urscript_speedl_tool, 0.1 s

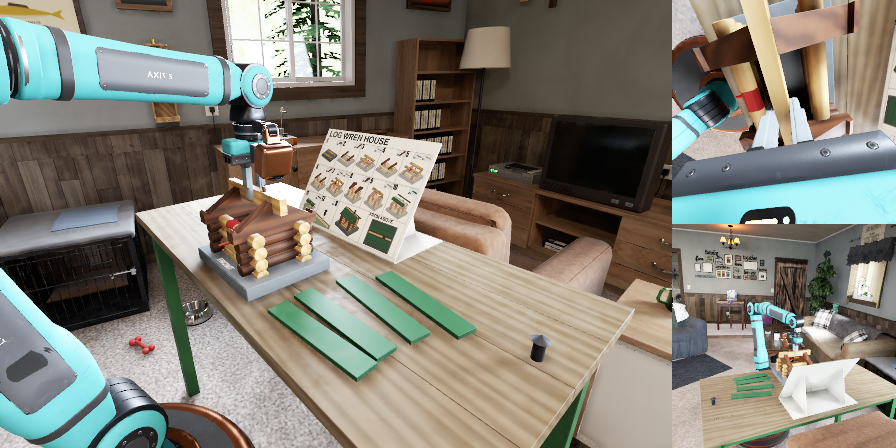R -185 228 775, -3 100 2, 77 1 63, 15. Camera 405, -1 37 93, 100 2 0

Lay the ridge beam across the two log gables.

speedl(in_tool([0.000, 0.000, 0.000, 0.00, 0.00, 0.00]), a=5)
rq_move(185)
